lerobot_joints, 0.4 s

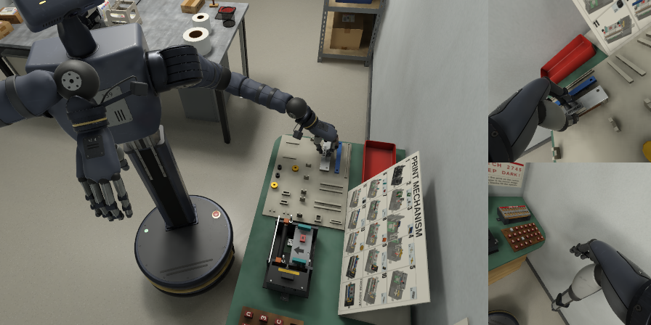R joints 121 8 -85 103 85 -96 95, 434 73 476, 0 0 -100, 100 0 0, 96, tips 15 -12 123, 21 106 124, 4 106 125, -13 107 122, -28 104 102. L joints -46 17 57 104 30 -48 24, 128 669 42, 4 7 -100, -45 -89 -8, 10, tips 15 -32 125, 24 -56 126, 7 -57 126, -10 -40 66, -21 -39 60. Torso joints 831. Base. Camera 861 269 1020, -61 7 -79, 22 97 -8
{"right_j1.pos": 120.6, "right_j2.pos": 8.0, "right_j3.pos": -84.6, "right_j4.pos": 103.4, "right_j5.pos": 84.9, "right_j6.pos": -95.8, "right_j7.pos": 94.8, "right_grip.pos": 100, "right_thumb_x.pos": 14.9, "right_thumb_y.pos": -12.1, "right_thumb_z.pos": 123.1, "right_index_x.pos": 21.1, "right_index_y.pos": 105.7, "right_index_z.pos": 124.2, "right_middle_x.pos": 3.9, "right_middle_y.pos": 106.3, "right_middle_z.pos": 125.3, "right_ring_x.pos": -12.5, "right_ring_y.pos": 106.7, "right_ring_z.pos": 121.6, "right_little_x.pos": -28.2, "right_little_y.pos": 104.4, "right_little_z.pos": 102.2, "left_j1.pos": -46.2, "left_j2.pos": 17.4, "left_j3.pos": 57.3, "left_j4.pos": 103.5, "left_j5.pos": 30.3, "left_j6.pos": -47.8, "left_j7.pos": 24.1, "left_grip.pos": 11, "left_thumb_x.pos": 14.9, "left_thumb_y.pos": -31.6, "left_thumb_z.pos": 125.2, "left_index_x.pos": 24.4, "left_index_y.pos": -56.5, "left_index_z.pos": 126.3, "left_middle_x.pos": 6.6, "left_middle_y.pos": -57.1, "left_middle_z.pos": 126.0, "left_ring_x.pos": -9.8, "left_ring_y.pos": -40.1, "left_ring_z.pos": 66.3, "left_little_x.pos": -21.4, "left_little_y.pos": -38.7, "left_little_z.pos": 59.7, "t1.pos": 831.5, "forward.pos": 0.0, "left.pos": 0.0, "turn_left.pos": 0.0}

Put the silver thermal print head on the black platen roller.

{"right_j1.pos": 120.6, "right_j2.pos": 8.1, "right_j3.pos": -84.6, "right_j4.pos": 103.5, "right_j5.pos": 84.9, "right_j6.pos": -95.8, "right_j7.pos": 94.8, "right_grip.pos": 100, "right_thumb_x.pos": 14.9, "right_thumb_y.pos": -12.0, "right_thumb_z.pos": 123.1, "right_index_x.pos": 21.1, "right_index_y.pos": 105.6, "right_index_z.pos": 124.3, "right_middle_x.pos": 3.9, "right_middle_y.pos": 106.3, "right_middle_z.pos": 125.3, "right_ring_x.pos": -12.6, "right_ring_y.pos": 106.7, "right_ring_z.pos": 121.6, "right_little_x.pos": -28.2, "right_little_y.pos": 104.3, "right_little_z.pos": 102.2, "left_j1.pos": -46.9, "left_j2.pos": 17.5, "left_j3.pos": 58.0, "left_j4.pos": 104.8, "left_j5.pos": 30.9, "left_j6.pos": -48.9, "left_j7.pos": 24.4, "left_grip.pos": 0, "left_thumb_x.pos": 17.9, "left_thumb_y.pos": -55.8, "left_thumb_z.pos": 115.2, "left_index_x.pos": 21.4, "left_index_y.pos": -45.0, "left_index_z.pos": 120.9, "left_middle_x.pos": 5.5, "left_middle_y.pos": -46.0, "left_middle_z.pos": 119.9, "left_ring_x.pos": -9.8, "left_ring_y.pos": -40.0, "left_ring_z.pos": 61.6, "left_little_x.pos": -20.2, "left_little_y.pos": -39.7, "left_little_z.pos": 55.0, "t1.pos": 831.5, "forward.pos": 0.0, "left.pos": 0.0, "turn_left.pos": 0.0}
